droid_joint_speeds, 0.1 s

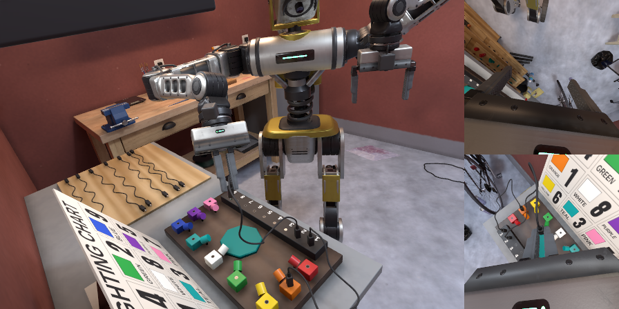R joints 89 35 -84 89 -111 66 29, 603 -116 213, 54 20 -82, 45 -89 8, 11. L joints -12 128 34 140 -53 73 -120, 262 219 260, 0 0 -100, 0 100 0, 110. Torso joints 464. Base. Camera 1038 44 524, -84 -27 -47, -23 96 -15

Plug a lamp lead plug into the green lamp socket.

[-0.49, -0.10, -0.04, -0.21, -0.58, -0.77, 0.28, 1.00, 0.00, -0.01, 0.00, 0.00, 0.00, 0.00, 0.00, 0.00, 0.000, 0.000, 0.000, 0.00]
